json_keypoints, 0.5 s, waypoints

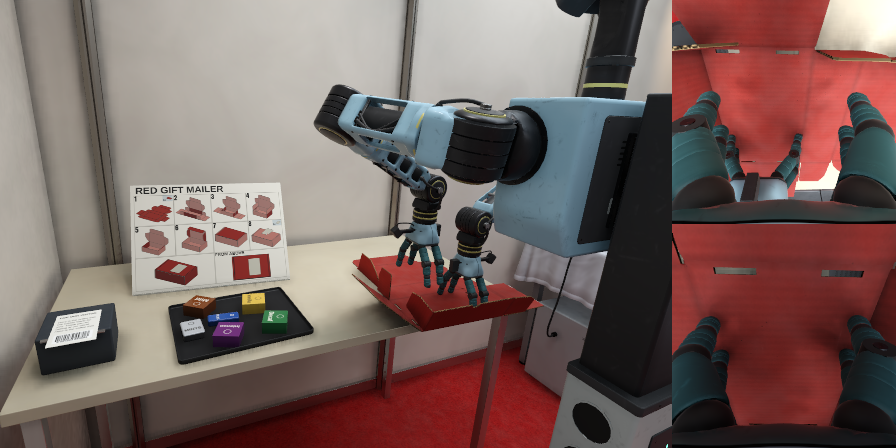R 335 -47 794, 0 0 -100, -100 1 0, 112, tips 19 -66 131, 19 66 131, -19 66 131, -19 -67 131. L 375 76 881, 1 0 -100, 100 -3 1, 112, tips 18 66 131, 19 -66 131, -19 -66 131, -19 66 131. Base. Camera -376 666 1273, 87 -40 -28, -41 -91 4
{"right": {"points": [334.7, -46.8, 914.2, 400.5, -47.5, 794.2, 268.8, -45.8, 794.2], "thumb": [18.7, -66.3, 131.0], "index": [18.6, 66.2, 131.2], "middle": [-18.6, 66.0, 131.0], "ring": [-18.6, -66.5, 130.9]}, "left": {"points": [373.3, 76.6, 1001.0, 440.3, 73.7, 881.7, 308.7, 78.3, 880.4], "thumb": [18.5, 66.1, 131.5], "index": [18.6, -66.3, 131.2], "middle": [-18.6, -66.2, 130.7], "ring": [-18.6, 66.1, 131.2]}, "base": [0.0, 0.0, 0.000]}

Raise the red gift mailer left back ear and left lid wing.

{"right": {"points": [335.6, -54.6, 919.9, 400.6, -54.8, 800.0, 270.9, -53.9, 799.7], "thumb": [17.7, -64.2, 131.7], "index": [18.6, 61.6, 133.0], "middle": [-18.6, 64.7, 131.7], "ring": [-18.6, -64.0, 132.4]}, "left": {"points": [335.3, 63.6, 914.6, 401.0, 61.3, 794.5, 269.3, 65.9, 794.7], "index": [18.6, -66.2, 131.3], "middle": [-18.6, -66.5, 130.5], "ring": [-18.6, 65.6, 130.7]}, "base": [0.0, 0.1, 0.000]}
